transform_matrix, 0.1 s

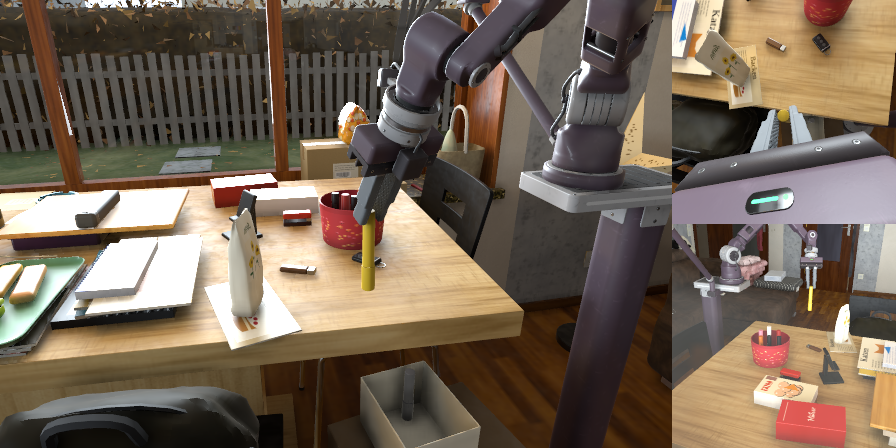R 517 67 980, 14 -43 -89, -95 -31 0, 20. Camera 696 666 1211, -19 -91 -37, -98 21 -1
matrix: 0.280 -0.950 0.140 0.517 -0.848 -0.313 -0.427 0.067 0.450 0.001 -0.893 0.980; gripper: 0.020

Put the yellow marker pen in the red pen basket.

matrix: 0.309 -0.937 0.161 0.530 -0.832 -0.349 -0.431 0.028 0.460 -0.001 -0.888 1.016; gripper: 0.000
